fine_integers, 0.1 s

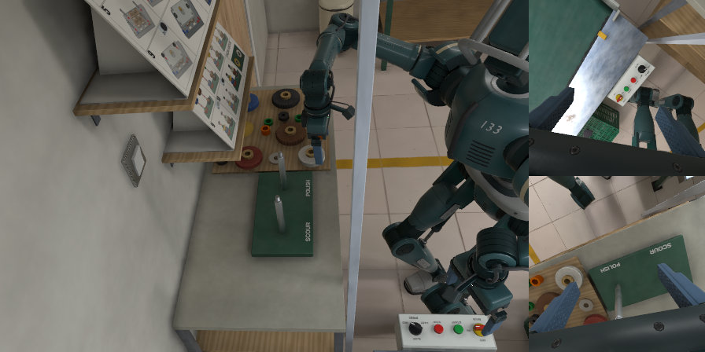R 455 -156 1056, -5 3 -100, 51 86 0, 105. L 349 360 1012, 0 0 -100, 0 -100 0, 110. Base. Camera 781 654 1906, -13 -66 -74, -94 31 -12
45520,-15612,105599,-8166,-29773,-277,10502,34904,36047,101170,31411,21,10,11000,0,0,0

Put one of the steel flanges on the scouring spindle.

46335,-18713,104593,-13120,-27389,-764,9458,34894,36056,101184,31420,21,7,11000,4,-9,-1
